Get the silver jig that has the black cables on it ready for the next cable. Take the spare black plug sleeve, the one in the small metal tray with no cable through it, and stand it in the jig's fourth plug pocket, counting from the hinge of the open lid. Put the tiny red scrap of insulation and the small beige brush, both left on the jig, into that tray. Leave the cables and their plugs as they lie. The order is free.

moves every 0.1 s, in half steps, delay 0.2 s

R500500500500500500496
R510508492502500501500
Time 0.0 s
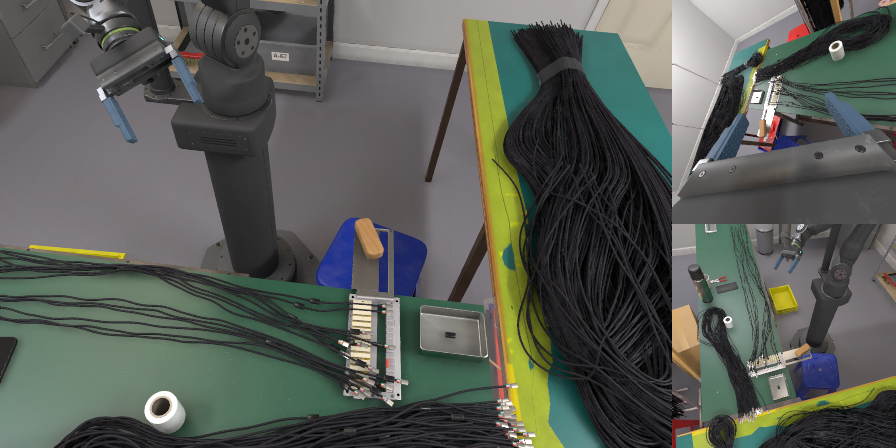C552 R441622388550549429414539466110

R526520481504498500489
R546534468509496501500
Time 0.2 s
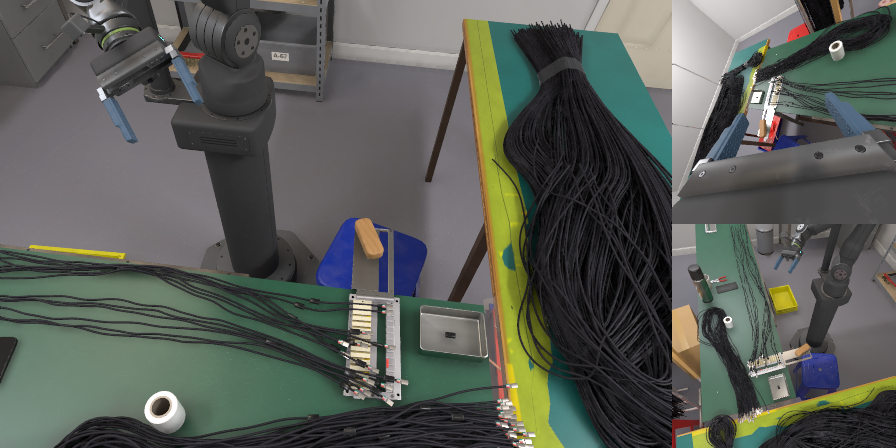C552 R442623388550549429414539466110

R563548457513496501481
R571556451515496502500
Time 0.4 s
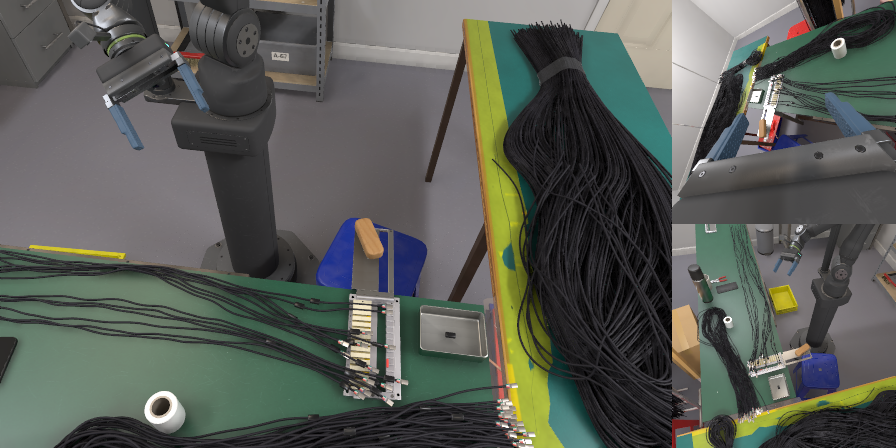C552 R445625386551551430414539466110

R575558448516496505490
R575558448514498509500
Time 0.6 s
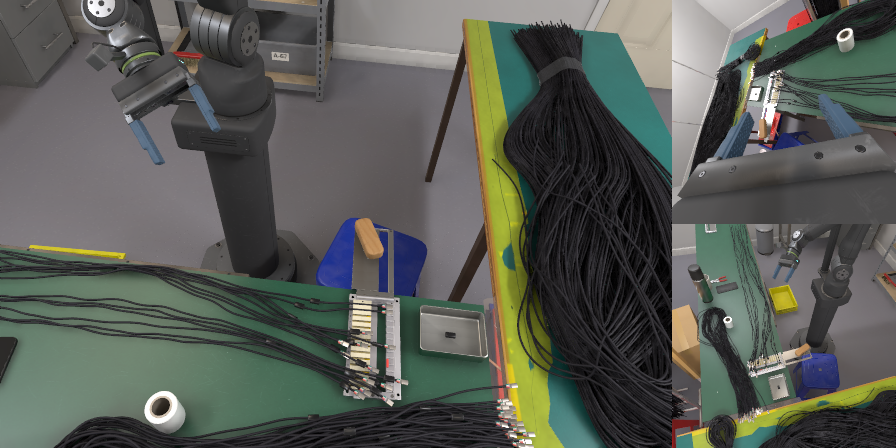C552 R452631381551555434415540467091

R578558448511500509493
R574556450510500511500
